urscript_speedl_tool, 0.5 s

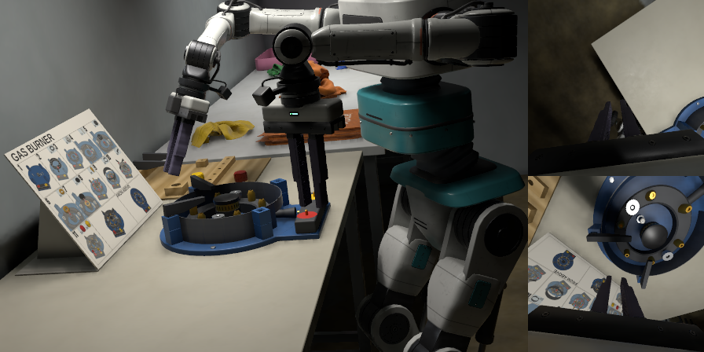R -268 440 1689, -38 90 -20, 45 0 -89, 21. L 27 408 1249, 0 100 0, -83 0 56, 21. Base. Camera 587, -4 28 96, 99 14 0

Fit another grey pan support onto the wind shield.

speedl(in_tool([0.042, -0.238, 0.010, 0.12, 0.02, 0.30]), a=5) # right
rq_move(212) # right
speedl(in_tool([0.000, 0.000, 0.000, 0.00, 0.00, 0.00]), a=5) # left
rq_move(214) # left
set_base([0.000, 0.000, 0.000])
